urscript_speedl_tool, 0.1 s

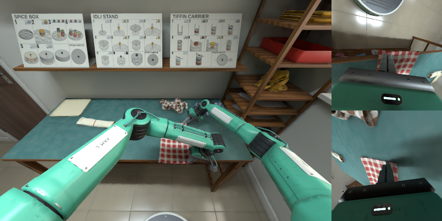R 147 658 596, -61 79 2, 79 61 -1, 2. L 137 661 303, -44 90 1, -90 -44 1, 2. Base. Head 0 42. Camera 1466, 0 67 74, 100 0 0

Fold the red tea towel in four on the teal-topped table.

speedl(in_tool([0.001, -0.058, -0.022, -0.22, 0.00, 0.00]), a=5) # right
rq_move(255) # right
speedl(in_tool([0.001, 0.051, -0.036, 0.05, 0.00, 0.00]), a=5) # left
rq_move(255) # left
set_base([0.000, 0.000, 0.00])
set_head([0.00, 0.00])
